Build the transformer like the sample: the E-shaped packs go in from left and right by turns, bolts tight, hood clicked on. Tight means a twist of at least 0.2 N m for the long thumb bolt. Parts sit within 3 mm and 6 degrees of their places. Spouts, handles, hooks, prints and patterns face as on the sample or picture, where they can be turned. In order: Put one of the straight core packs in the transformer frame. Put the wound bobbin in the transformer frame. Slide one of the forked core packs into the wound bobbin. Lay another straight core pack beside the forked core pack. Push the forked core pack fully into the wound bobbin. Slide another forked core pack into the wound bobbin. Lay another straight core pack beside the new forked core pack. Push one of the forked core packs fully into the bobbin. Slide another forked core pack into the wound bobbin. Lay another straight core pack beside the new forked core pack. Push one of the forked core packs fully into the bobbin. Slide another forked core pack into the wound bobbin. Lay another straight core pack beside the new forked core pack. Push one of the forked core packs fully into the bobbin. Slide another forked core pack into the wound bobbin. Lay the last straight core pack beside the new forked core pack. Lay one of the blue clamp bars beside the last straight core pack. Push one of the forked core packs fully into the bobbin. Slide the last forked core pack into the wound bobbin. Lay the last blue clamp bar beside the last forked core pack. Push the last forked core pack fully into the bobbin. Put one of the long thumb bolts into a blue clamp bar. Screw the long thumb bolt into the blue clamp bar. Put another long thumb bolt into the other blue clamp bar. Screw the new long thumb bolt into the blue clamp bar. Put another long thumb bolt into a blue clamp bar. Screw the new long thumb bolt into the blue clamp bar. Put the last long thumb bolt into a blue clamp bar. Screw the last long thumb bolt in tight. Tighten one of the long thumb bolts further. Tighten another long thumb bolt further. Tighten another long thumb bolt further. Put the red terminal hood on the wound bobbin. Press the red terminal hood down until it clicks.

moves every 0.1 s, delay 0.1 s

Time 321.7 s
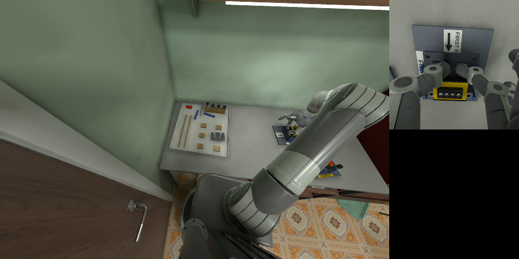C558 R663690370500600500503500600008t500481676i530594676m500513679r470601674e605568311

hold
Rt500495499i500505498m500499500r500504498
Rt500496499i500507497m500499500r500507496
Ri500507496m500501500r500507496
R500501499t500495500i500507496m500501500r500507496
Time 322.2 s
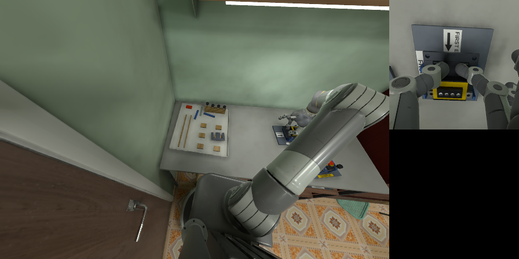C558 R663690370500600500503500600010t500479675i530599674m500512679r470605672e605568311

Rt500493500i500507496r500507496
Rt500495501i500507496
Ri500507496m500501499
Ri500507496r500503498
Ri500507496m500501499r500503498
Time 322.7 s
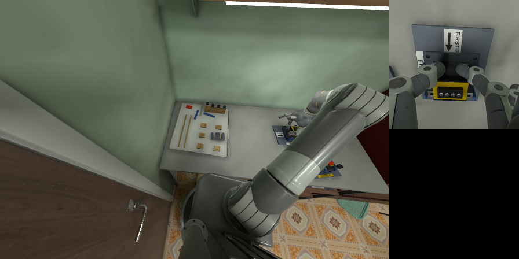C558 R663690370500600500503500600018t500472676i530609669m500513678r470611668e605568311

Ri500507495
Ri500507495r500502498
Rt500501500i500506495r500502498
Ri500506495
R499499500t500502499i500507495m500509500r500513489
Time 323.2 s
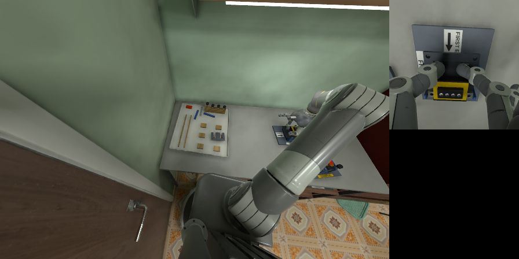C558 R663690370500600500503500600018t500472676i530619662m500514678r470612668e605568311

R499496500
R496494500
R487496499500501500500r500507494
R478500499500502500500r500503497
R478503498500503500500r500504496
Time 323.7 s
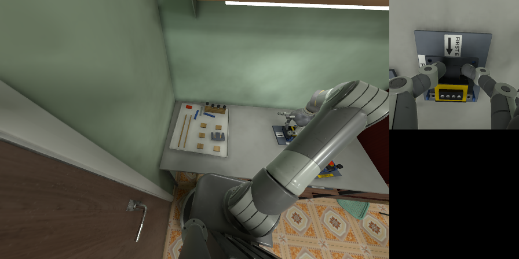C558 R659689370500600500504500600025t500474676i530625657m500523678r470622659e604565310

R483505499r500502498
R491510499
R499512500
R505508500
R509503499
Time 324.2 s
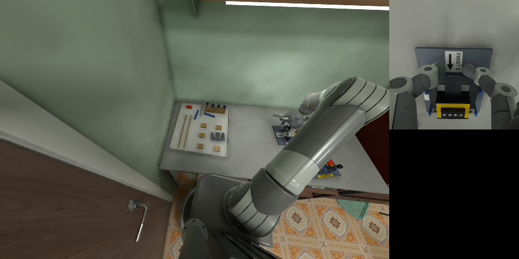C558 R653693370500600500507500600025t500474675i530625657m500523678r470625657e601563311

R509500499
R508500500m500501500
R505500500t500500501
hold
hold
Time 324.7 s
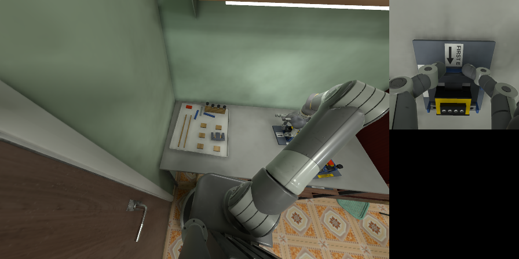C558 R657694369500600500507500600026t500474676i530625657m500524678r470625657e603566311

hold
R496493500t500496499m500504500
R493485501t500487499m500513500
R493476501t500479499m500520500
R493471502500497500500t500480500m500520500
R487477505500492500500t500486500
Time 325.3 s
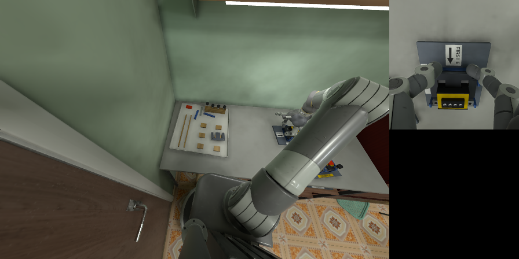C558 R655687370500600500507500600046t500465676i530625657m500534678r470625657e601561310

R476488509500486500500
R462496515499477500500
R451499520499470500500
R444500522500466501500
R441499523500464501500
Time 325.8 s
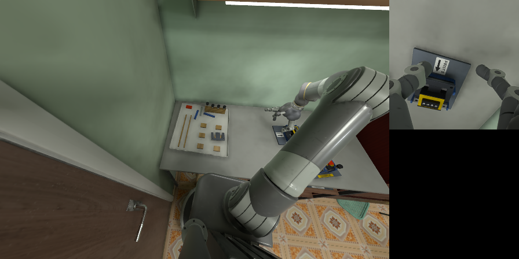C558 R638681376500600500471500596073t500451676i530625657m500547678r470625657e593555309

R441499523500463500500
R440500523500463500500
R440500523500464500500
R440500524500464501500
R441500523500464501500
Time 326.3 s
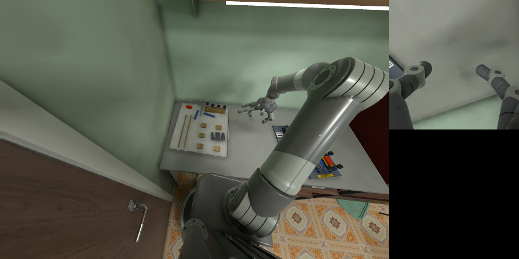C558 R605681389501600500415501553073t500451676i530625657m500547678r470625657e585552313

R441500523500463500500
R441500524500464500500
R440500524500464501500
R440500523500463501500
R441500523501464500500
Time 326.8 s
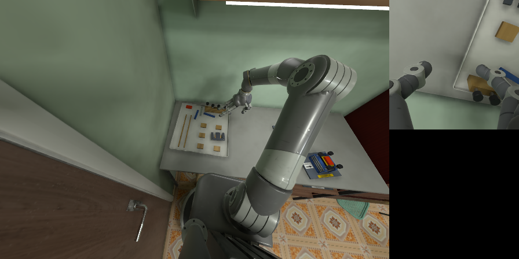C558 R572681403500600499401500484073t500451676i530625657m500547678r470625657e576556321

R440500524501464500500
R440500523500464500500
R441500523500463501500
R442500523500464501500
R446500521501467500500
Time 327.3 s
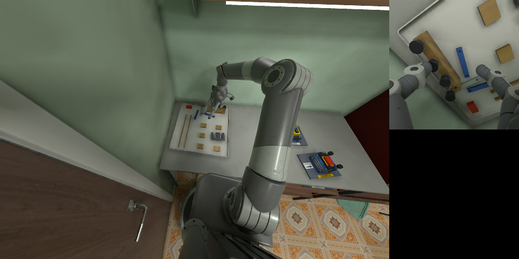C558 R538681416500600499437500423073t500451676i530625657m500547678r470625657e565565333

R452502519501471500500
R464509514501478501500
R477517509501486501500
R489520505501493500500
R497518502
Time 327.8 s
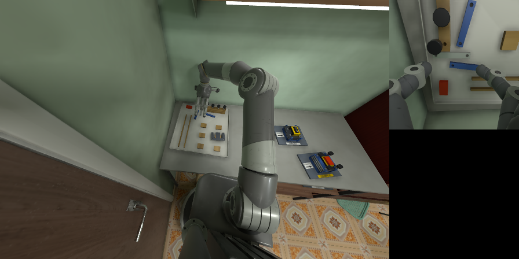C558 R515685425500600500481499402073t500451676i530625657m500547678r470625657e553577342

R499510500500499500500
R500503499
hold
hold
R501506500
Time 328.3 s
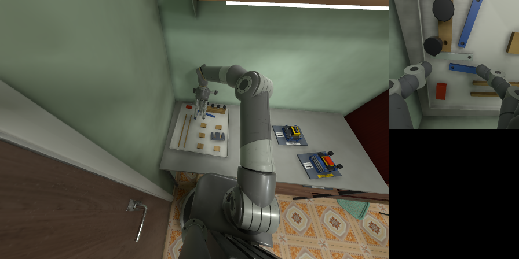C558 R514690425500600500483500401073t500451676i530625657m500547678r470625657e552580344

R501514500500501500500
R501522499e505513505
R501525499e506514504
R502522499e502511503
R501514500
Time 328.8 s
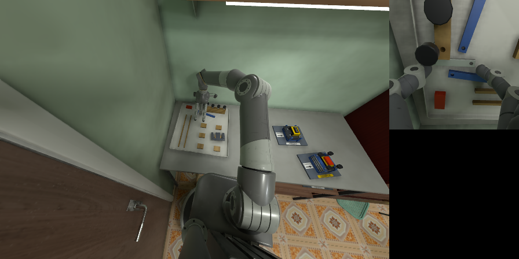C558 R515699425500600500483500402073t500451676i530625657m500547678r470625657e553586346

R500506500
hold
hold
Rt500499500
Rt500504500m500496500
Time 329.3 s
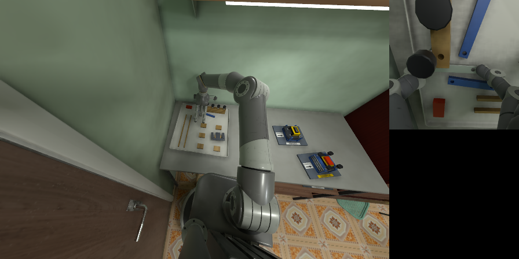C558 R515702425500600500482500402073t500451676i530625657m500547678r470625657e553588346

Rt500505500m500495500
hold
Rt500508499i500498502m500489498r500497502
Rt500516497i500493506m500476495r500493506
Rt500522495m500466491r500493506
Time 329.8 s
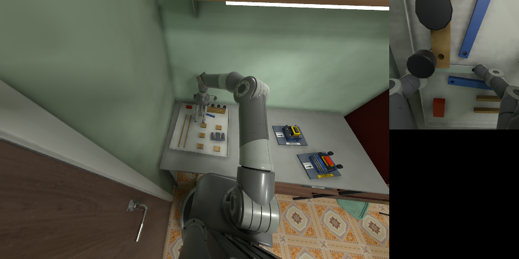C558 R515702425500600500482500402067t500454676i530624658m500544678r470623658e553587346

Ri500492506m500467492r500492506
Rt500521496i500492506m500469492r500492506
Rt500520496i500492506m500470493r500492506
Rt500519496i500492505r500492505
Ri500492505m500471493r500492505
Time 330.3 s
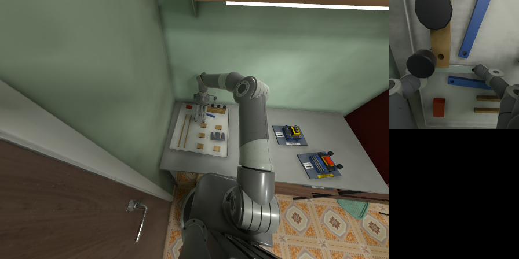C558 R515702425500600500482500402067t500454676i530612667m500544678r470612667e553588346

R500496500i500492505r500492505
R500493500i500492505r500492505
R500494500t500518497i500492505r500492504
hold
hold
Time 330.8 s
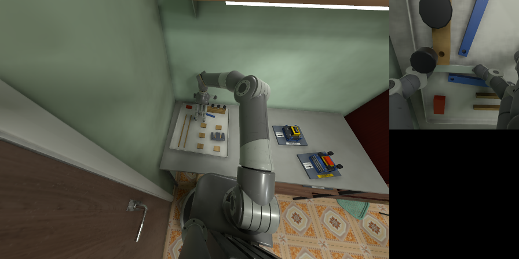C558 R515700425500600500482500402067t500454676i530600674m500544678r470599674e553586346

R500494500i500499500m500472494r500496502
R500486500
R500474500
R501466499i500498500r500499500
R503463499500502500500i500497501m500473494
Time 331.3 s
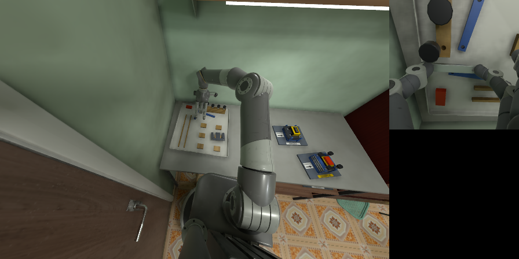C558 R515692425500600500482500402067t500454676i530598675m500544678r470594677e553583344

R507466498500504500500i500497501
R513476495500507501500t500517497
R520486492500512501500
R531493489499518500500
R540498485499523500500
